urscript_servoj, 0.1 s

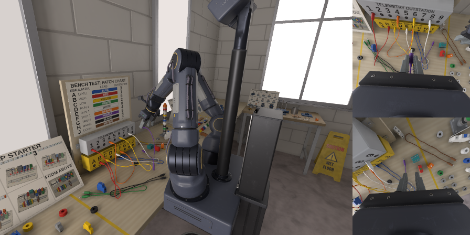R joints -16 39 -22 87 -15 45 30, 570 -242 228, 20 -8 -98, -38 -92 0, 20. L joints -71 40 -37 102 -20 34 54, 468 -42 304, 50 1 -87, 2 -100 0, 11. Torso joints 583. Base. Camera -167 678 679, 47 -82 -32, -86 -51 4
servoj([-0.2845, 0.6820, -0.3896, 1.5132, -0.2640, 0.7854, 0.5275]) # right
rq_move(209) # right
servoj([-1.2335, 0.6997, -0.6538, 1.7867, -0.3471, 0.6016, 0.9353]) # left
rq_move(230) # left
set_torso([0.583])
set_base([0.000, 0.000, 0.0000])

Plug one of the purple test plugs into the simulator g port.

servoj([-0.3383, 0.7931, -0.4082, 1.4777, -0.2385, 0.7545, 0.6767]) # right
servoj([-1.2492, 0.6232, -0.6768, 1.8791, -0.3706, 0.5904, 0.9194]) # left
rq_move(255) # left
set_base([0.000, 0.000, 0.0001])
